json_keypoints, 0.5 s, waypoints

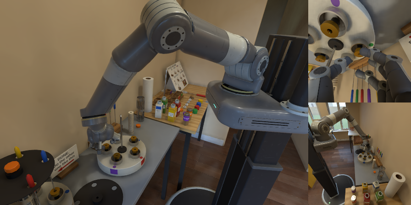R 627 -9 125, 9 -52 -85, 98 18 -1, 45, tips 0 -35 176, 30 8 171, 0 33 178, -30 0 164. Base. Camera 369 643 677, 3 -90 -44, -100 -6 5
{"arm": {"points": [616.0, 53.8, 226.6, 594.9, -14.9, 125.2, 658.7, -2.9, 124.6], "thumb": [0.0, -35.1, 176.2], "index": [30.3, 8.2, 171.0], "middle": [0.0, 33.2, 178.4], "ring": [-30.3, -0.2, 164.1]}, "base": [0.0, 0.0, 0.000]}

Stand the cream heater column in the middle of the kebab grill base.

{"arm": {"points": [612.8, 33.8, 392.5, 588.7, -30.3, 288.3, 655.5, -18.4, 287.6], "thumb": [0.0, -37.0, 176.2], "index": [30.3, 34.2, 178.0], "middle": [0.0, 34.2, 178.7], "ring": [-30.3, 35.0, 177.9]}}
